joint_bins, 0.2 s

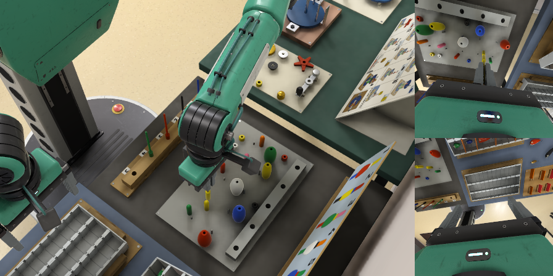R joints 113 69 -89 119 -71 106 -127, 452 -344 1063, 0 0 -100, 0 -100 0, 110. L joints 92 8 -92 85 92 -88 78, 573 -75 897, 1 0 -100, 0 -100 0, 4. Torso joints 541. Base. Camera 858 -423 1797, -33 41 -85, 79 61 -2

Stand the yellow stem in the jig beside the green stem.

127 129 127 129 127 126 128 255 126 128 128 153 125 129 153 0 132 128 128 128
